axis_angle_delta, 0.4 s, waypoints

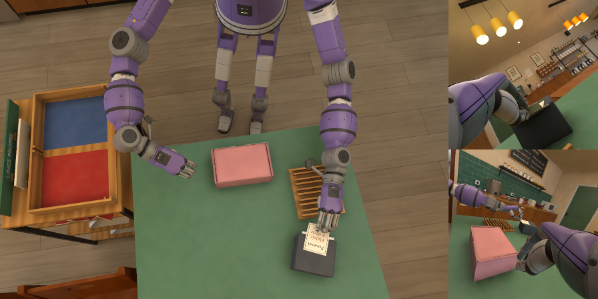R 603 -70 968, -14 43 -89, 41 84 34, 3, tips 15 38 125, 21 56 126, 4 56 125, -12 56 122. L 709 366 934, 76 0 -65, -65 0 -76, 0, tips 15 -42 123, 21 -52 125, 4 -54 125, -12 -51 121. Base. Camera 888 125 2005, -33 -9 -94, -20 98 -2

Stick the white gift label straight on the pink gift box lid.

right position: 0.0 0.0 0.1; rotation: -0.25 -0.96 -0.13 0.1; gripper: 0.2; thumb: 0.0 0.0 0.0; index: 0.0 0.0 0.0; middle: 0.0 0.0 0.0; ring: 0.0 0.0 0.0
left position: -2.1 0.1 4.0; rotation: 0.03 -1.00 0.00 3.9; thumb: 0.2 -1.1 -0.4; index: -0.1 0.8 -0.3; middle: -0.1 0.4 -0.2; ring: 0.0 0.1 0.0
base: 0.0 0.0 0.0
